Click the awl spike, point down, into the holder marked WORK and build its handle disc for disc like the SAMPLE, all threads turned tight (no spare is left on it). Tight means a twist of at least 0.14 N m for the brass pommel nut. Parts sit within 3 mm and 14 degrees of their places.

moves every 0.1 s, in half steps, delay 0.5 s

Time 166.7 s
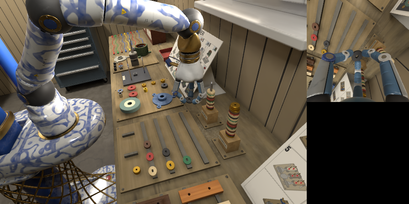C537 R521593377500600500598500518025t500478646i517510646m483510646e442511360

R524504504
hold
hold
hold
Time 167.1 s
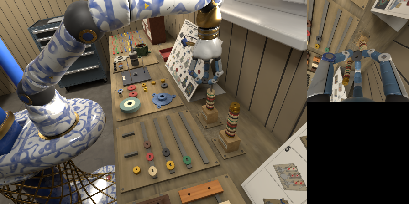C537 R536583385500600500598500518025t500478646i517510646m483510646e455521368

R502504500498498501500
R502506500497498503500
R501508502
R500508500
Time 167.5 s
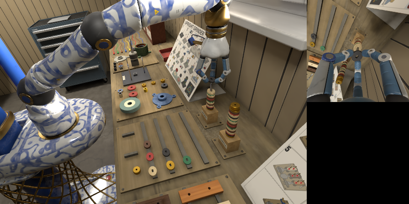C537 R540584386500600500598500518025t500478646i517510646m483510646e461529373

R498508500i492494496m509494496
R500508500
hold
hold
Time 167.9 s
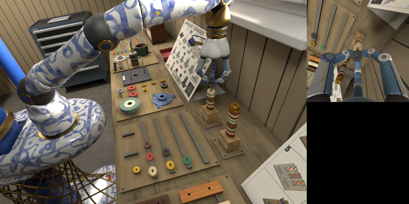C537 R541584386499600499598502519025t500478646i517510646m483510646e461530374

hold
R500508500
R500518500
R498528500
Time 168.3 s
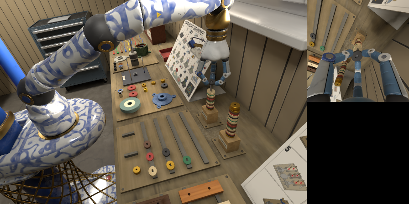C537 R541586386499600499598502519025t500478646i517510646m483510646e462531374

R498532500
R500530500
R500524500
R500512500
hold
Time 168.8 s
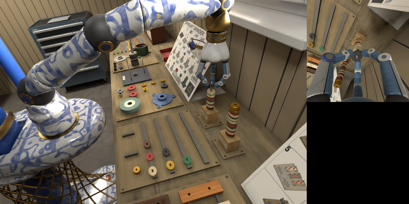C537 R541588386499600499598502519025t500478646i517509646m483510646e462531373

hold
R500502500t500506497i494495497m506495497
Rt500502499i498498499m502498499
R496490499t500499500i501500500m499500500
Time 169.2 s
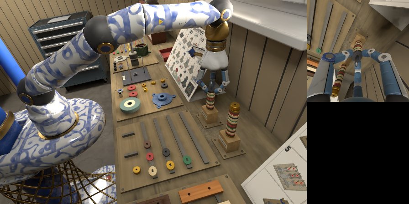C537 R541595386498600498598502519025t500479646i517510646m483510646e462531372

R490478498t500499500i501501500m499501500
R470478495t500498500i502501500m499501500
R447488488t500497500m498500499
R429502471t500494500i505502499m496500499e444436452
R422516455t500489500i510506500m491505499e437440446
R426528439t500490501i511506501m490506501
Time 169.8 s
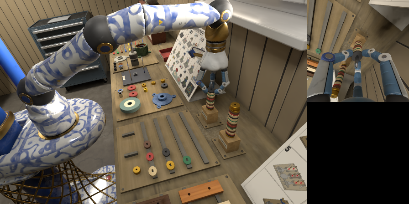C537 R541594386499600499598502519027t500478646i518510646m482510646e461531372

R432536432
R437540429
R437540429502500500500t500499500
R437540429t500499500
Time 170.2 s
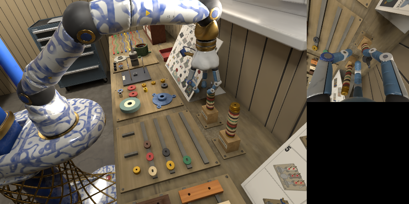C537 R531592382499600498598501519033t500475646i520512646m479512646e453520365

R437540429
R437540429500502500500e459488464
R437540429
R437540429500500500500
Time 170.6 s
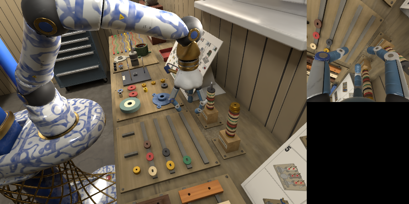C537 R515600368499600498598501519054t500465647i530517647m470518647e440510356

R438540432
R440538434502500500500
R444536440
R459526455
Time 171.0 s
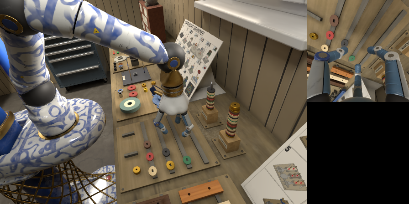C537 R501609353500600499598500518055t500464647i531517647m469518647e431507348

R474516471
R489508485
R497502495
hold
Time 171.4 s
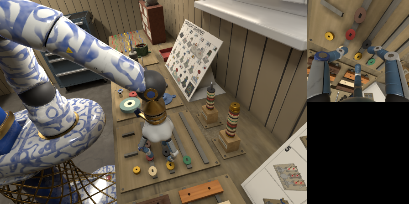C537 R488618338500600500598500518055t500464647i531517647m469518647e423506342

hold
hold
R502510500
R504522501500502500500
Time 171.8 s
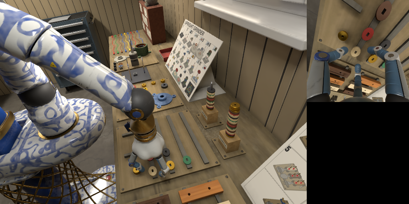C537 R481622331500600500598500518055t500464647i531517647m469518647e421506339

R502526500
R502522500
R500512500
hold
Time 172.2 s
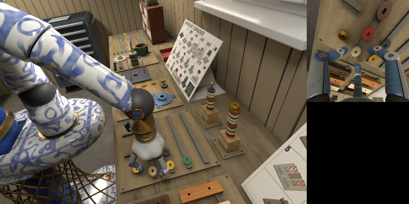C537 R481623331500600500598500518055t500464647i531517647m469518647e421506339

hold
hold
R500500500t500505500i495497500m505497500
hold
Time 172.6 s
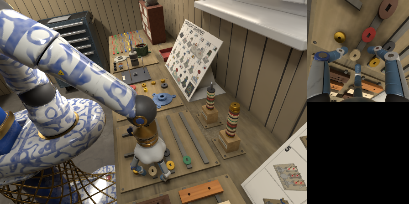C537 R482628331500600500598500517055t500464647i531517647m469518647e423509337

Rt500505500i495497500
Rt500505500i495497500m505497500
Rt500505500i495497500m505497500
Rt500505500i495497500m505497500
Rt500505500i495497500m505497500
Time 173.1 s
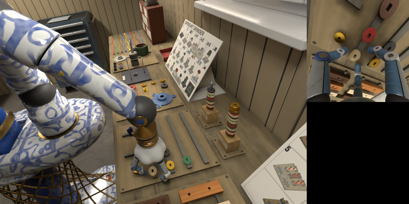C537 R482628331500600500598500517051t500466647i529517647m471517647e423509337

Rt500505500i495497500m505497500
Rt500505500i495497500m505497500
Rt500505500i495497500m505497500
Rt500501499i498499499m502499499
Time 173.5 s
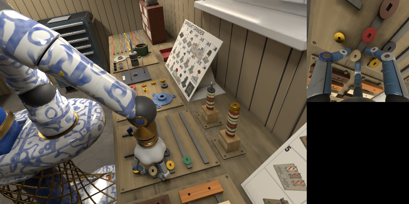C537 R482628331500600500598500517038t500473647i523513647m477514647e423509337

Rt500504498i494497497m506496497
Rt500507496i490494494m510494494
Rt500510496i488493494m512493494
hold
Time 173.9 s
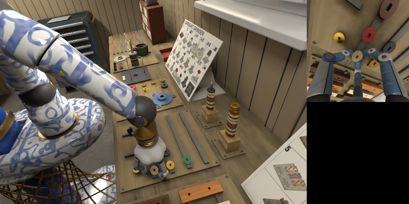C537 R482628331500600500598500517028t500478647i519510647m481511647e423509337

hold
R500490500
R501472502
R510454511
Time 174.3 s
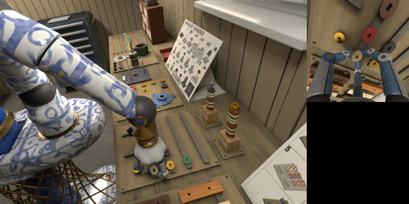C537 R482628331500600500598500517025t500478646i517510646m482510646e423509337

R525440526e489482520
R540438547
R553444562
R560448570
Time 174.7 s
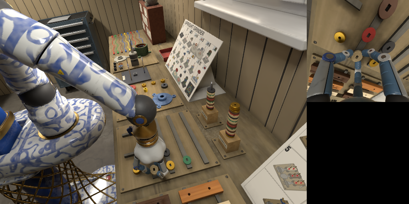C537 R482626331500600500598500517025t500479646i517509646m483510646e423509338

R562452570
R562452570
R562452570i490494495m510492495
R561450572
